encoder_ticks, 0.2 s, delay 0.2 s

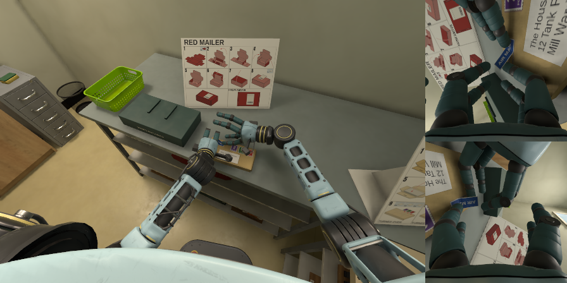R joints 28 13 -32 73 93 -55 -81, 540 49 888, 19 94 -28, -2 28 96, 112, tips 19 -63 132, 19 66 131, -19 66 131, -19 -66 131. L joints -7 1 -29 109 -39 -49 30, 524 92 849, 89 3 -46, -46 18 -87, 18, tips 18 17 131, 19 -17 131, -19 -17 131, -19 17 131. Torso joints 705. Base. Head 10 54. Camera 123 12 1395, 57 11 -81, 18 -98 0
2365,2190,1681,2881,3109,1424,1131,112,19,-63,132,19,66,131,-19,66,131,-19,-66,131,1966,2065,1723,3284,1610,1491,2387,18,18,17,131,19,-17,131,-19,-17,131,-19,17,131,705,0,0,2048,2166,2667

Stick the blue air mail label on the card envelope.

2365,2187,1681,2874,3110,1425,1125,112,19,-68,130,19,66,131,-19,66,131,-19,-66,131,1957,2074,1726,3295,1612,1495,2388,19,18,18,131,19,-17,131,-19,-17,131,-19,17,131,705,0,0,2048,2166,2667
